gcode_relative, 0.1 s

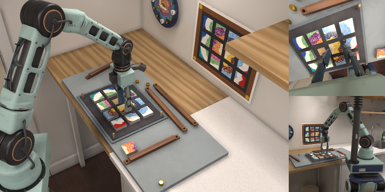R 384 351 74, 0 0 -100, 38 -93 0, 51. Base. Camera 324 -676 1000, 11 75 -65, 99 -14 0

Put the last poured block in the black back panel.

G91 G1 X0.4 Y-17.8 Z3.6 A0.1 B-0.1 C-7.6 S51.3
